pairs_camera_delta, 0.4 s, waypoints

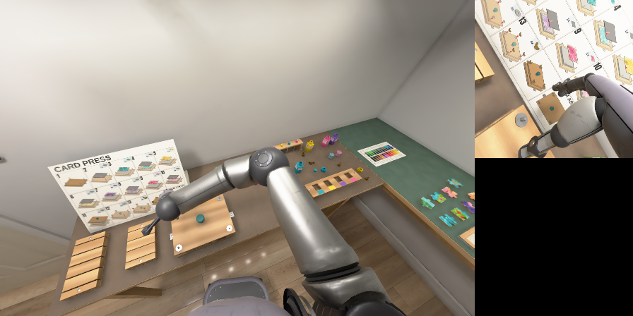R -257 189 618, -2 62 78, -58 -64 50, 81, tips 13 -11 103, 20 88 105, 5 89 105, -8 34 55. Base. Head -5 49. Camera 1496, 0 -66 -75

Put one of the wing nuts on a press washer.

position x=+0 y=-25 z=-29 rotation rx=-0.1 ry=+0.0 rz=-0.1 thumb thumb_x=+1 thumb_y=+1 thumb_z=+1 index index_x=+0 index_y=+2 index_z=-1 middle middle_x=+0 middle_y=+0 middle_z=+0 ring ring_x=+0 ring_y=+0 ring_z=+0 | base forward=+0 left=+0 turn_left=+0.0
